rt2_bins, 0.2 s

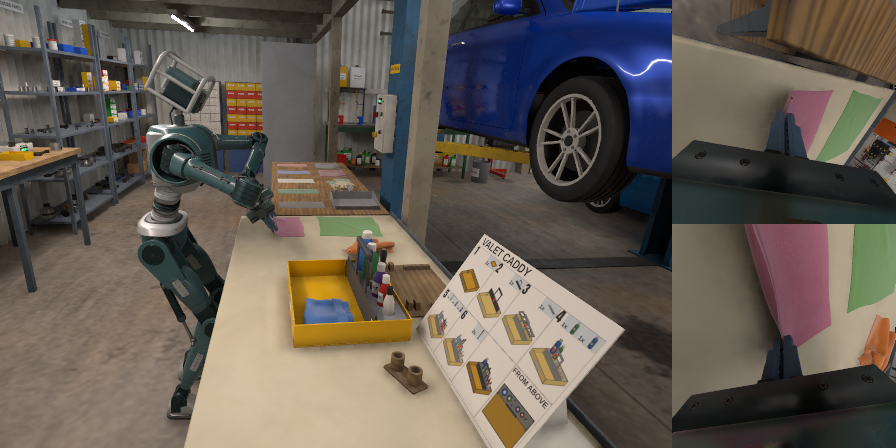R 392 -106 27, 56 -1 -83, 83 0 56, 2. L 391 99 28, 55 -1 -83, 83 0 55, 2. Base. Camera 361 -1726 588, 17 93 -31, 99 -16 4

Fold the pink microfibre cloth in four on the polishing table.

0 128 128 128 127 126 128 199 128 128 128 128 128 128 199 128 128 128
